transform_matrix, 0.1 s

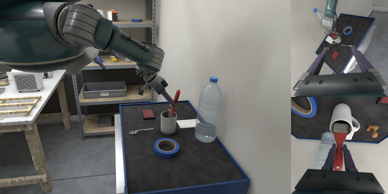R 460 -238 156, 41 -47 -78, 75 67 -1, 22. L 321 31 350, 19 -71 -68, -94 8 -34, 80. Camera -323 -647 600, 73 54 -42, 59 -80 1
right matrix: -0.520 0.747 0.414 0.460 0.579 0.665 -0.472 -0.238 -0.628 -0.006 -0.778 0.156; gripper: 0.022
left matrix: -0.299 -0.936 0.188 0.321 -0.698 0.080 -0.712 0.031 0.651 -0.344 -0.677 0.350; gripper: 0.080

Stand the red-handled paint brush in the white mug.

right matrix: -0.520 0.747 0.415 0.460 0.578 0.665 -0.472 -0.238 -0.629 -0.006 -0.778 0.156; gripper: 0.040
